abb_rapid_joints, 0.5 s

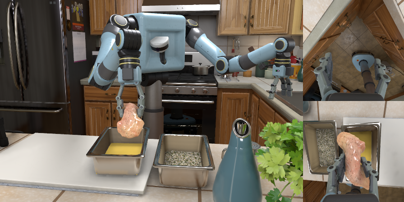R joints 39 33 82 25 -110 33, 550 -495 165, 20 -11 -97, -64 -76 -5, 42. L joints 53 0 62 0 -115 0, 613 240 142, 0 0 -100, 0 -100 0, 104. Torso joints 568. Camera 1259 -935 386, -79 58 -21, 59 81 0
T_ROB_R: MoveAbsJ [38.7,33.3,82.4,24.9,-109.7,33.1], vmax, fine, tool0;
T_ROB_R: g_MoveTo 41.9;
T_ROB_L: MoveAbsJ [52.9,0.0,62.2,-0.1,-114.7,0.0], vmax, fine, tool0;
T_ROB_L: g_MoveTo 104.0;
Set_torso [567.9];

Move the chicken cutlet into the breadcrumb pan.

T_ROB_R: MoveAbsJ [50.8,17.0,67.7,6.1,-104.8,33.6], vmax, fine, tool0;
T_ROB_R: g_MoveTo 39.7;
T_ROB_L: MoveAbsJ [52.9,0.0,62.2,0.0,-114.7,0.0], vmax, fine, tool0;
